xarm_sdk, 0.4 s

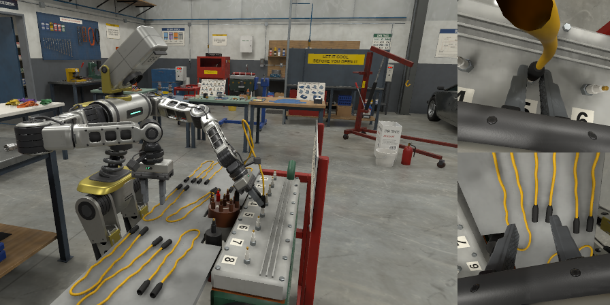R 379 -360 197, 0 0 -100, -99 -11 0, 41. L 648 -43 87, 64 1 -77, 3 -100 0, 17. Base. Camera 829 -1159 610, -26 92 -28, 96 27 2
right.set_servo_cartesian([379.1, -360.2, 196.5, -179.9, -0.1, -83.7])
right.set_gripper_position(316)
left.set_servo_cartesian([647.7, -43.3, 86.9, 179.8, -40.1, 1.6])
left.set_gripper_position(128)
base.move(0.0, 0.0, 0.0)

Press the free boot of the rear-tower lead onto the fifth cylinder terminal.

right.set_servo_cartesian([379.8, -360.5, 196.3, -180.0, -0.1, -83.7])
left.set_servo_cartesian([646.9, -43.3, 66.0, 179.8, -39.3, 1.6])
left.set_gripper_position(3)
